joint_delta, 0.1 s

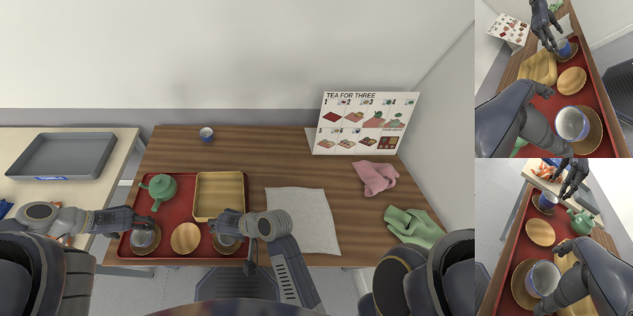R joints 22 -27 -45 117 14 -74 -58, 245 36 94, 1 5 -100, 31 95 5, 95, tips 15 -8 124, 24 101 126, 6 102 126, -10 40 66, -21 39 60. L joints 106 88 -130 104 129 -48 -104, 247 336 120, 2 -5 -100, -30 95 -6, 95, tips 15 8 124, 24 -102 126, 6 -102 125, -10 -40 66, -22 -40 59. Torso joints 681. Base. Head 0 54. Camera 103 2 732, 58 0 -81, 0 -100 0

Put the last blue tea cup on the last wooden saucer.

R513517463539486452541499t500500500i500499500m500500500r500500500l500500500 L508553542540531479528501t500500500i500500500m500500500l500500500 B500500500
